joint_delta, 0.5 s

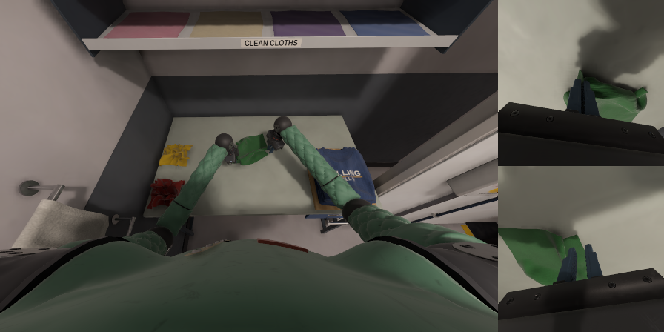R joints 24 23 -35 94 40 -93 -81, 734 -128 865, 1 19 -98, -90 -43 -10, 16. L joints 12 14 -28 101 22 -91 -57, 679 83 836, 15 -17 -97, 99 6 14, 3. Torso joints 920. Base. Head 0 58. Camera 132 -1 1664, 52 0 -85, 0 -100 0

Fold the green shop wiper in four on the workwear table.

R520478469445492514436501 L500500500501500500500497 B500500500 E500499
